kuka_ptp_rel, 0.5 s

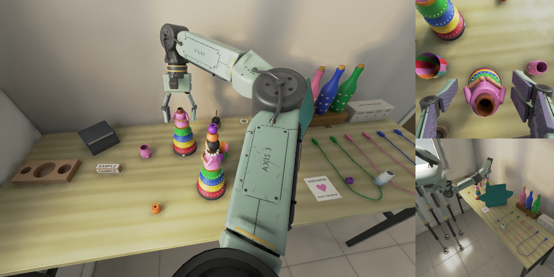R joints 13 111 -92 72 -55 107 -130, 694 235 172, -31 -7 -95, -22 98 0, 79. Torso joints 612. Base. Camera 236 20 546, 70 17 -69, 24 -97 0

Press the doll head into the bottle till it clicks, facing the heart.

PTP_REL {A1 -1.99, A2 4.55, A3 0.32, A4 -6.87, A5 -2.44, A6 -0.27, A7 -0.89}
SET_torso({t1 0.9})
